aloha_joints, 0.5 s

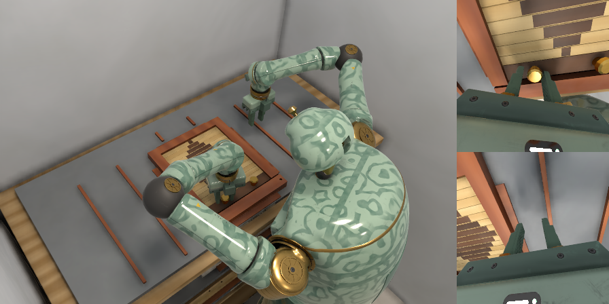R joints 139 65 -122 118 133 -100 100, 458 -315 99, 0 1 -100, -35 -94 -1, 35. L joints 130 12 -112 118 128 -77 77, 388 14 63, 0 0 -100, -67 -74 0, 35. Torso joints 203. Base. Camera 41 663 1137, 31 -58 -76, -85 -52 5
[2.276, 0.210, -1.951, 2.064, 2.231, -1.340, 1.351, 0.32, 2.434, 1.128, -2.137, 2.064, 2.324, -1.738, 1.739, 0.32, 0.203, 0.000, 0.000, 0.000]

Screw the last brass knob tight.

[2.380, 0.168, -2.051, 2.063, 2.269, -1.197, 1.837, 0.17, 2.433, 1.124, -2.137, 2.063, 2.326, -1.737, 1.741, 0.32, 0.203, 0.000, 0.000, 0.000]
